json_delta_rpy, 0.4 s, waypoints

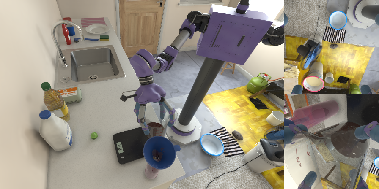R 805 -329 1130, 41 40 -82, -90 32 -29, 118, tips 0 -71 179, 67 2 179, 1 67 179, -67 7 178. L 329 363 1302, 0 0 -100, 0 -100 0, 195, tips 0 110 179, 110 0 179, 0 -110 179, -110 0 179. Camera 1167 -320 1677, -67 -15 -73, -29 95 7

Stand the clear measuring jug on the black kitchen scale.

{"right": {"position": {"x": 18.6, "y": -59.0, "z": -58.5}, "rotation": {"roll": -4.9, "pitch": -1.9, "yaw": 4.9}, "grip": 0.53, "thumb": {"thumb_x": 1.0, "thumb_y": 10.8, "thumb_z": -1.0}, "index": {"index_x": -42.0, "index_y": 12.0, "index_z": -13.0}, "middle": {"middle_x": 7.0, "middle_y": -43.0, "middle_z": -15.0}, "ring": {"ring_x": 31.1, "ring_y": -0.9, "ring_z": -6.0}}, "left": {"position": {"x": 0.1, "y": 0.0, "z": 0.0}, "rotation": {"roll": 0.1, "pitch": 0.0, "yaw": 0.0}}}
